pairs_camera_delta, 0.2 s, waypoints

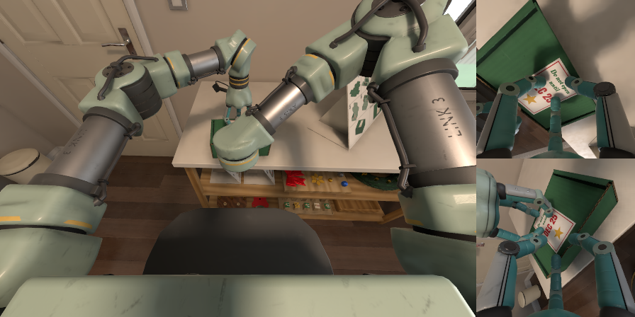R 0 -75 532, 1 -23 97, -1 97 23, 38, tips 0 -24 147, 26 17 148, -22 14 147. L 3 -139 609, 0 60 80, 0 -80 60, 36, tips 0 25 146, 22 -13 146, -23 -13 146. Base. Head 0 52. Camera 487, 0 -62 -79

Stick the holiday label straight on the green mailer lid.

R: position x=+1 y=-8 z=-7 rotation rx=+0.6 ry=-0.6 rz=-0.7 grip=-5 thumb thumb_x=+0 thumb_y=+0 thumb_z=+0 index index_x=-5 index_y=-5 index_z=-2 middle middle_x=+1 middle_y=-2 middle_z=-1 | L: position x=-1 y=+2 z=+5 rotation rx=-0.3 ry=+0.0 rz=-0.1 grip=+5 thumb thumb_x=+0 thumb_y=+5 thumb_z=+2 index index_x=+4 index_y=+0 index_z=+1 middle middle_x=+0 middle_y=+0 middle_z=+0 | base forward=+0 left=+1 turn_left=+0.0 | head pan=+0.7 tilt=-0.2
